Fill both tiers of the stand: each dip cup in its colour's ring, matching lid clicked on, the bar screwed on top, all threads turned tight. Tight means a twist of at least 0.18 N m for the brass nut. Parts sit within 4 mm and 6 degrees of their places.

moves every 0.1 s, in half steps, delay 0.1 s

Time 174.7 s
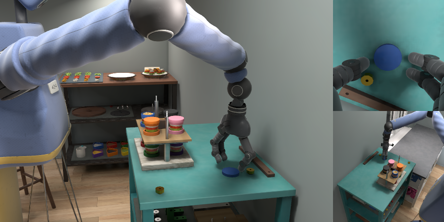C516 R557624517497600505437494577066t500455672i515543673m485544674e495498433

R497518503t500503497i500496494m500496494e508518503
R497512503t500505492i500495492m500495492
R497510501i500495493m500495493
R498508499t500503494i500496492m500496492
R499508502i500496494m500496494
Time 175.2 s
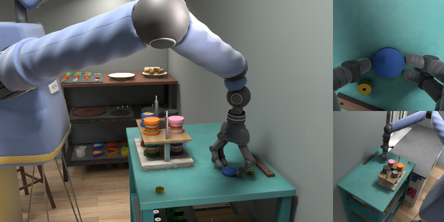C516 R556629517497600505437494577055t500460665i515537665m485538666e496501433

R499508502t500501498i500496496m500496496
R497508501t500502497i500496499m500496498
Rt500501500i500496500m500496499
Rt500502503i500499500m500499500
Rt500508502i500496498m500496499
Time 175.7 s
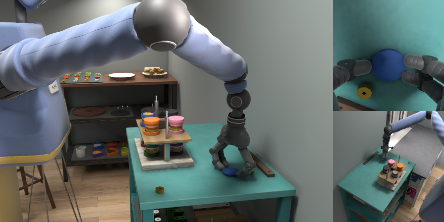C516 R557631516497600505437495577050t500460661i515533661m485533661e496502433

R497502503t500514499i500493497m500492497
Rt500515497i500491496m500491496
Rt500514495i500488495m500488495
Rt500514493
Rt500514494
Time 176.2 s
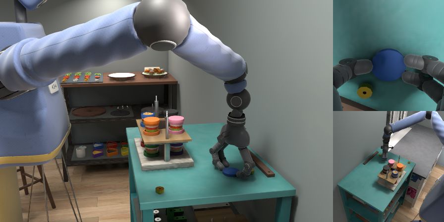C516 R557631516497600504437495577049t500463662i515534661m485534661e496501434

R497498503
R497484503
R494464504
R483438511498496499500
R468422521498494499500e485458501
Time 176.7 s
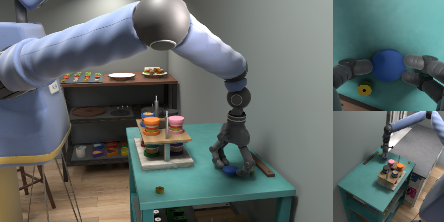C516 R556626517497600505437494577049t500463661i515533660m485534661e495498433

R455416533500492500500e482454502
R447418537499490502500e482456502
R445418538499488502500e484458505
R444418540501486503500e482456504
R442418539501486503500
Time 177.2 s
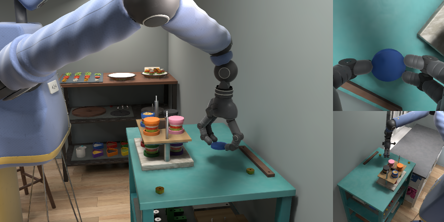C516 R544604526497600505430495571049t500463661i515533660m485534661e489485433

R442418539499486502500
R442418541500486500500
R439422543502484501500e482458511
R433432547501484503500e480452516
R429442552501484503500e473436529
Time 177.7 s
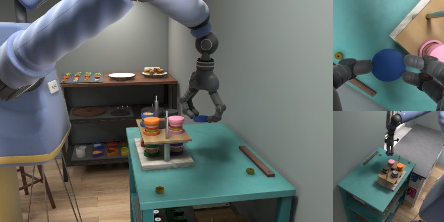C516 R528584536497600505421494561049t500463661i515533660m485534661e483472436

R422464556499484502500e481446532
R415484558499486502500e495470528
R414500560501486503500e508490526
R414506560501486503500e512494527
R412506561501486503500e516494535
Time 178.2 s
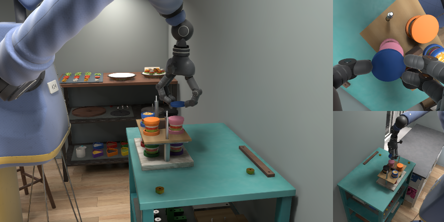C516 R507578551496600504413494549049t500463661i515533660m485534661e482462446

R412508561501488503500e519502536
R416506560502488501500e528514535
R425506553502490501500e526514534
R442504541501492503500e518506527
R461504529e511504518
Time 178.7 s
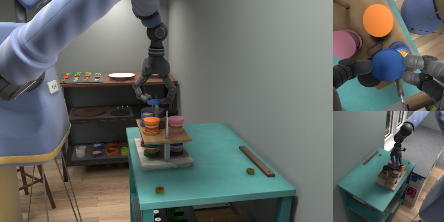C516 R485580565495600504408494540049t500463661i515533660m485534661e487462457

R478500516
R492498506
hold
hold
R499516504501498503500
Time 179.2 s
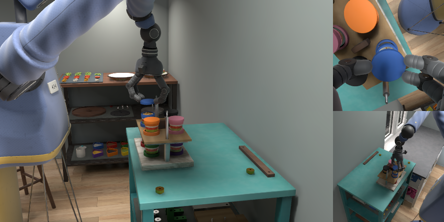C516 R482580568494600504408493539049t500463661i515533660m485534661e487462459

R499534504500498506500
R499544502
R497542501501500503500
R496532501t500513497e513520498
R496520501
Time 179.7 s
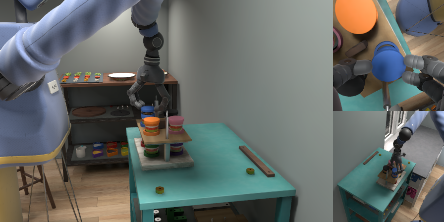C516 R482590568490599505408489538049t500463661i515533660m485534661e493469460

R497508503
hold
hold
R497496501t500510497i500491496m500491497
R497494501t500503499i500497499m500497499
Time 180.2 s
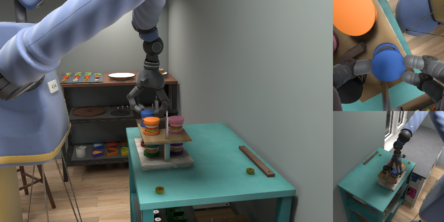C516 R482592568491599505408489538049t500462661i515533660m485534661e493469460

R497490501t500499501i500501500m500501500
R497486503498500499500t500498503i500502501m500502501
R497478503498500495500t500496506i500504503m500504504
R497472503496500492500t500502502i500499500m500499500
R497476503496500492500t500511493i500494497m500493497
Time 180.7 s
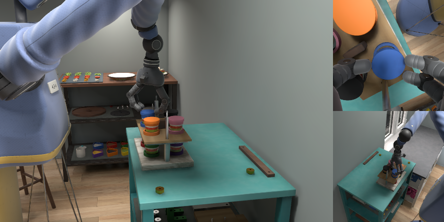C516 R482588568493600504408492538055t500459666i515536662m485537663e491465461

R499488502496500492500t500507493i500497498m500496497
R499496502496500492500t500511495i500491499m500491499
R497500501496500492500i500495500m500495500
R497502503t500505499i500495500m500495500
R495504502t500504499i500500499m500499499
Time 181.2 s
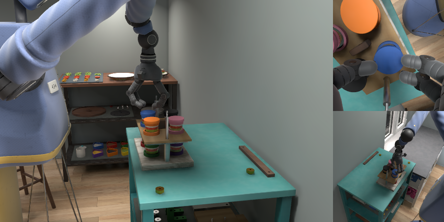C516 R482587568500600501408499538032t500473659i515527660m485527660e490462465

R497504501t500507497i500497498m500497498
R497504501t500500501i500497500m500498500
R497504501t500499500i500497500m500497500
R497504501t500503499i500494499m500494499
R497506501t500500499i500499500m500499500
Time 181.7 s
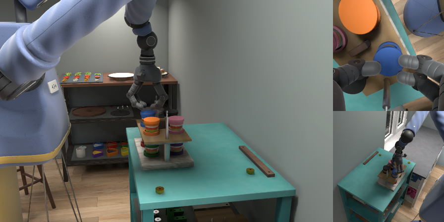C516 R482588568500600501408499538026t500476658i515524659m485524659e491463465

R497508503t500498501i500501501m500501501
R497510503
R499514502
R497518501e506510502
R497520501
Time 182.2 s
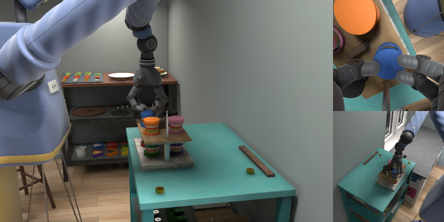C516 R482591568499600501408499538026t500475658i515524659m485524659e492464466

R497526501
R499532502t500500502i500501502m500501502
hold
Rt500500504i500502504m500502504
hold
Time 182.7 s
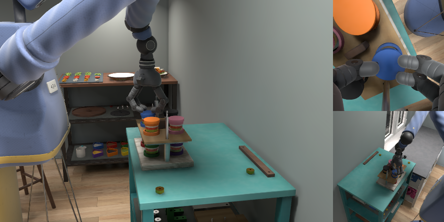C516 R482592568500600501408499538027t500474656i515524657m485524658e493465466

Rt500500505i500502505
Rm500502505
R497524501t500500505i500502505
R497516501t500500506i500502506
R497506501m500502505
R497494501t500493504i500508504m500508504
R504478501t500483505i500519507m500519507
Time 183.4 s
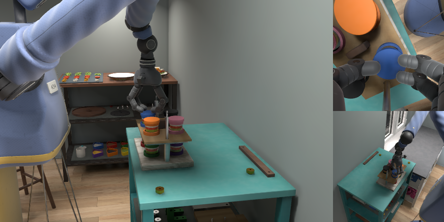C516 R482590568500600501408499538025t500476660i515524661m485524661e492464466

R515462499t500475512i500532518m500531518e481482481
R541450491t500473514i500527514m500527514e478480471
R568450485t500477510i500517506m500517506e480488466
R587456481t500478504i500518501m500518501e485494470
R593466481t500475500i500523500m500523500e491498478
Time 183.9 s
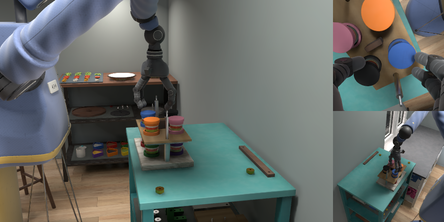C516 R494580565499600501407499538095t500441677i515558678m485558678e487460459

R597474482i500520500m500520500e498502487
R599484483t500487500e503506492
R597496482e507512498
R596508480t500498500i500501500e514518503
R594522479499496497500t500501500e519524506
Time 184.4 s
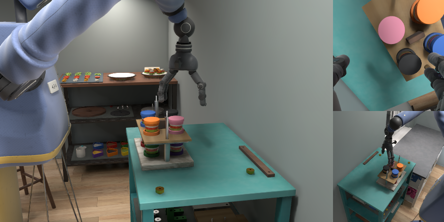C516 R520576560499600501407498538141t500417677i515580678m485580678e487462458

R593536481499490497500e524528510
R588550483499480497500e528532516
R581558485499472497500e530534517
R574564487501468498500e532536519
R570568488501464498500
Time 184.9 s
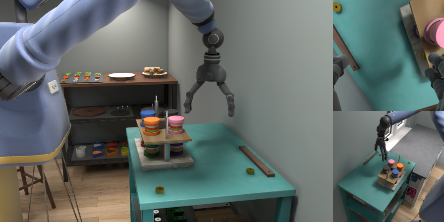C516 R545589554498600501402498522140t500418677i515581678m485580678e494470462

R568572485499464496500
R566572487499464496500
R565570490501468498500
R558564492501472498500e536564512
R545550492501480498500e530560504
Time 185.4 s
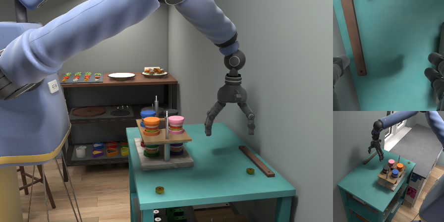C516 R563607550498600501400498491140t500418677i515581678m485580678e503482468

R530534493499488497500e520540505
R513514500499494496500e509518505
R499502504
hold
R497498501500500500500
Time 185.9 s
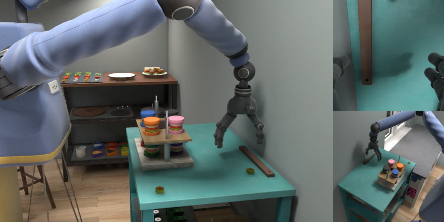C516 R569614549499600501402500483140t500418677i515581678m485580678e505486468

hold
R499502502
R497514501
R497528501
R500540500501500498500
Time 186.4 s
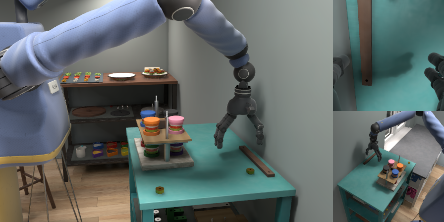C516 R569616549499600501402499483140t500418677i515581678m485580678e506488468

R500542500
R497534501
R495520502
R483508501
R468500495
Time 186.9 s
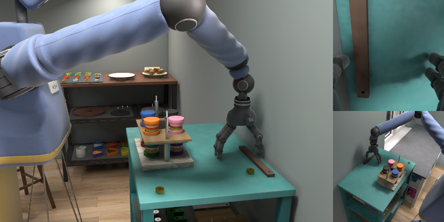C516 R569625549500600501402500483140t500418677i515581678m485580678e508493467

R460496493e493494483
R456496493
R453498495
R455498495
R456498493
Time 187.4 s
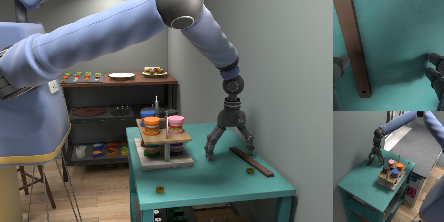C516 R558625547500600501402501483140t500418677i515581678m485580678e505491461

R458496494
R473482497
R492468499t500504500i500496500m500495500
R508466501499496502500t500512500i500488500m500488500
R518476498497490501500i500488500m500488500
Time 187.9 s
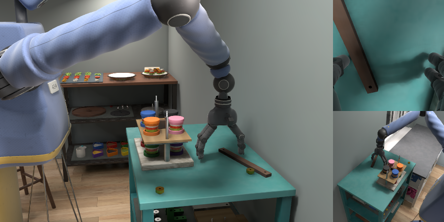C516 R552621545500600501402500482135t500420677i515578678m485577678e503488458

R521488494498488499500t500508500i500488500m500488500
R522494493500486500500t500505500i500488500m500488500e500496506
R524496491500486500500t500504500i500488500m500488500
R523496493500486500500t500506500i500488500m500488500
R522496493500486500500t500508500i500488500m500488500
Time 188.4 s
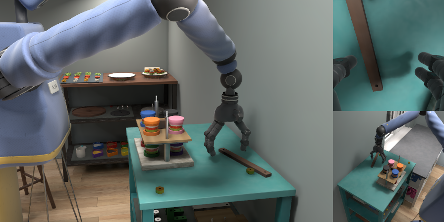C516 R558619543499600501404500471103t500433677i515559678m485558678e503487460

R522496493501486498500t500509500i500488498m500488497e508518496
R522496493501486498500t500509500i500488492m500488491e509526492
R524498491500486500500t500509500i500488487m500487485e510526497
R523498493500486500500t500509500i500488485m500488486e508516503
R523496493498486499500t500510495i500489490m500490491e506508506
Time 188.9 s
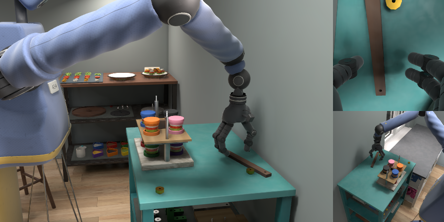C516 R565619541499600501409500458069t500446677i515538668m485537666e504490459

R522496493498486499500t500512489i500497495m500497496e505504510
R522496493500488500500t500512485i500498499m500497499
R519496494501488498500t500512487i500498500
R519496494501488498500t500509494i500499499m500499500e508518501
R511498498t500502503i500494498m500495498e508520501
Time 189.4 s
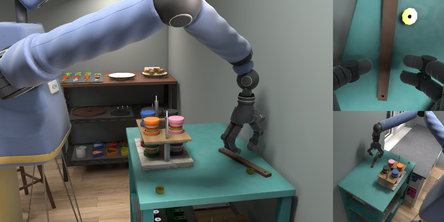C516 R571619538500600501415500447043t500465661i515531661m485530660e505491460

Rt500495504i500499500m500499500e506512502
Rt500499497
Rt500503495m500502501
R497496501i500501500
hold
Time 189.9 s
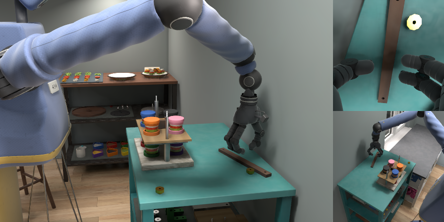C516 R573619538500600501416500446040t500467659i515529660m485529660e505492460

R497500501t500502500
R494514504498504499500
R494530506498508499500
R495542509500510500500
R496544507500508500500t500504500i500496500m500496500
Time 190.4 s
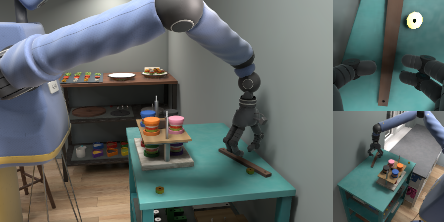C516 R572624539500600500414500449038t500469659i515530660m485529660e507496461

R494534504t500505500i500495500m500495500
R497520503i500495500m500495500
R497508501t500503500i500495500m500495500
Rt500502500i500495500m500495500
Rt500503500i500495500m500495500
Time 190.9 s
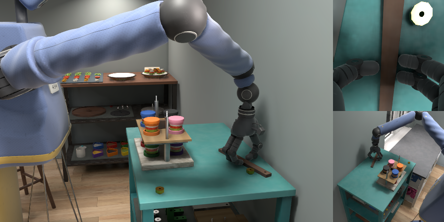C516 R572631539500600500413500451027t500474659i515523660m485523660e508499461

Rt500503500i500495500m500495500
Rt500499499i500499500m500499500
Rt500507496i500494497m500494497
Rt500515491i500488493m500488493
Rt500520488i500484491m500484491
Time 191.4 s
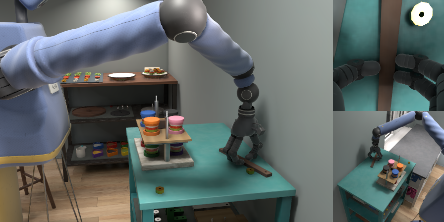C516 R572631539500600500413500451020t500477658i515519659m485519659e508499461

R497494503t500519489
R497480503t500520489i500484492m500483492
R495458502
R482432504500502500500
R465414509500504500500i500483492
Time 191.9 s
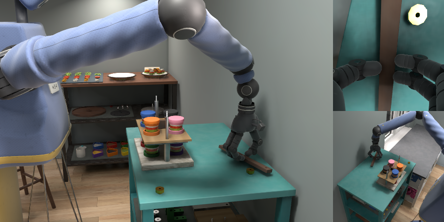C516 R570623540500600501412500452019t500477658i515519659m485519659e506495460

R451406513500506500500e474448485
R444406515500508500500e471446486
R442406516500510500500
R440406515499510502500
R440404515499510502500
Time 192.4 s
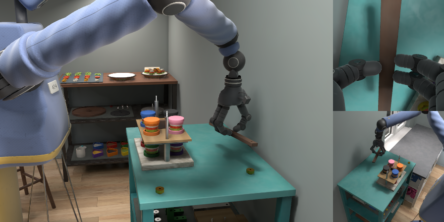C516 R556599543501600501409501458019t500477659i515518660m485518660e498481454

R440406515499510502500e470452490
R435410518499510502500e460434499
R426418519499510502500e454428504
R414430523499510502500e459442497
R408444523499510502500e470464488
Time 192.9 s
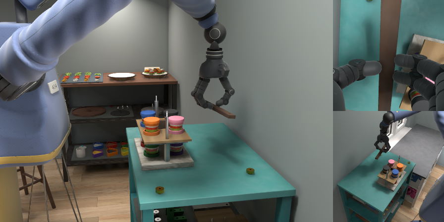C516 R538577547501600501406502467019t500477659i515518660m485518660e486464452

R401460525499510502500e477478486
R396474526501510503500e483486488
R392488526501510503500e489492490
R394496527499510502500e495496496
R395502528499508502500e497498501
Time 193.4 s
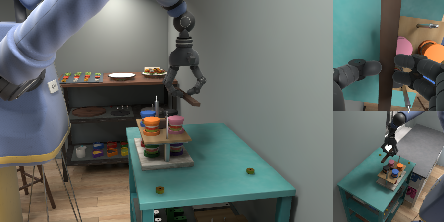C516 R511571554502600501403502476019t500477659i515518660m485518660e481459450

R404504527501506503500e499498502
R430510520501504503500e504504501
R454516512501504503500e508510503
R478512507
R492502504
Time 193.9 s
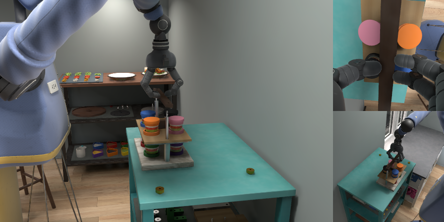C516 R495574558501600501402502480019t500477659i515518660m485518660e482458451

R497498503499500502500
hold
hold
R497502503500500494500
R494508504503500486500
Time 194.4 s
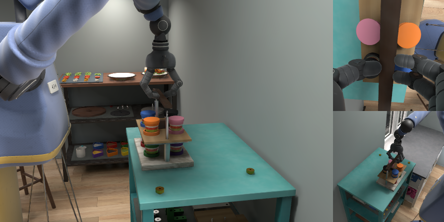C516 R495574558502600501402502480019t500477659i515518660m485518660e482458452

R494512504504500482500
R494512504502500482500
R494516504
R496518505501500496500
R499512502
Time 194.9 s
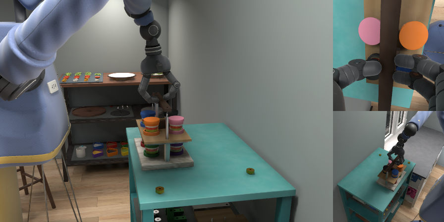C516 R494579559513599503403514481019t500477659i515518660m485518660e483459453

hold
R496498501
hold
hold
hold
R497506501
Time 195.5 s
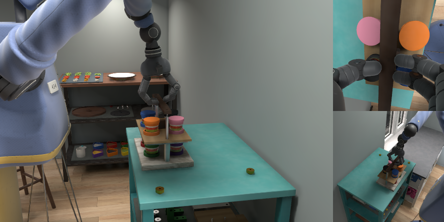C516 R494580558513599504403514481019t500477659i515518660m485518660e483459453

R497514501
R497516501
R497512503
R497506503
hold
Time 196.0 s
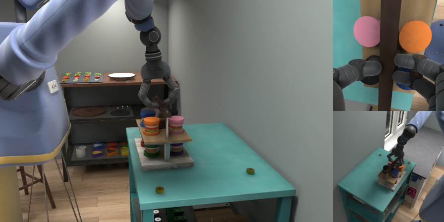C516 R494583559513599504403514481019t500477659i515518660m485518660e485461453

hold
Rt500511494i500491496m500491496
R497498501t500501500i500499500m500499500
Rt500498500i500501500m500501500
R499498502t500497500i500503500m500503500
R499498502t500496500i500505500m500505500
